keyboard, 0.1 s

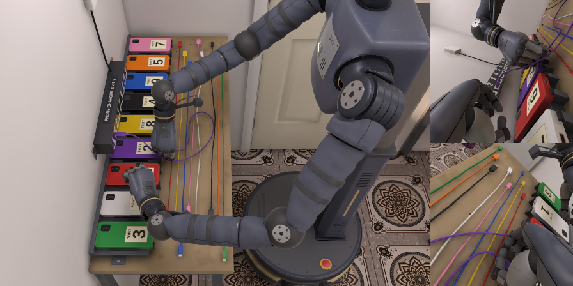R -139 1125 760, -4 98 17, 0 17 -98, 0, tips 20 38 106, 20 50 108, 6 44 70, -10 41 63, -22 39 57. L -239 1060 616, -63 64 44, -5 53 -84, 1, tips 17 -35 106, 18 -58 108, 6 -43 74, -10 -40 66, -21 -39 59. Base. Camera 1144, 0 82 58, 100 0 0

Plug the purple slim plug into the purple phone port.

L> x1
